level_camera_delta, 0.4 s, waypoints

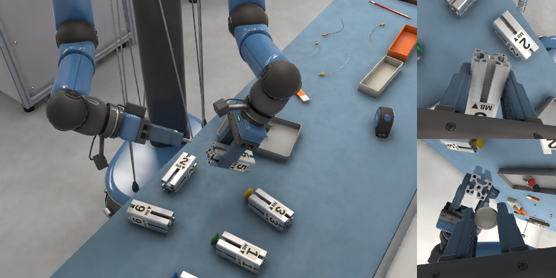R -76 680 645, 86 49 16, -43 52 74, 29. L 31 736 647, -48 87 -8, -16 0 99, 40. Camera 870, 0 73 69, 100 0 0

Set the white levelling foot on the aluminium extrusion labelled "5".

R536519493499502501471 L500499501500500502460
